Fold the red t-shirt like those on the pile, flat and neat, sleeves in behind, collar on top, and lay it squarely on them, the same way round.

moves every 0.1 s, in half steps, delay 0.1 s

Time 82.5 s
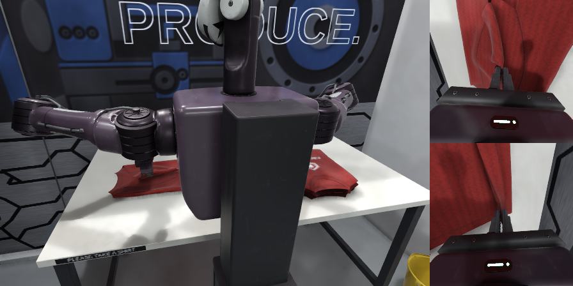C525 R542645529487577562483437576004e610550456 L424642473489587548519549415004e382549391

R501500497503500501500
L502500499
hold
hold
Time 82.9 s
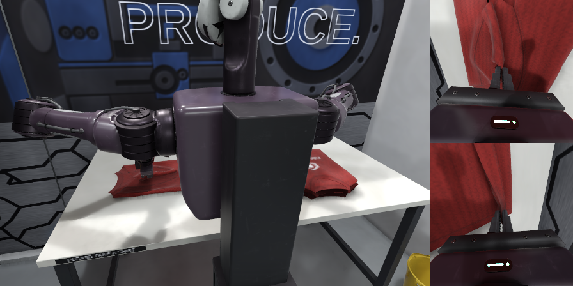C525 R542645529486576563483436575004e610550456 L424643473489587549519550416004e382550391

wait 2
L501500502
L498500505
L499498507
R502498499500500500521 L499498507500500500524
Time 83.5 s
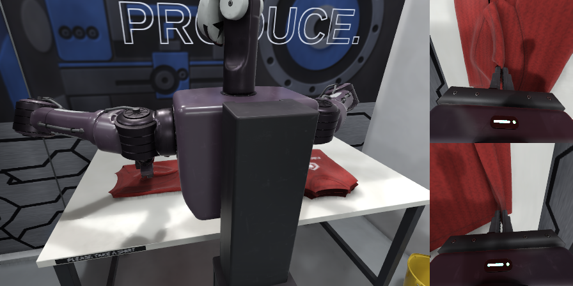C525 R542645529486576563483436575004e610550456 L424643474489587549519550416004e383550392

L499498503497500499500
L499496498495500498500
L501496497495500498500
hold
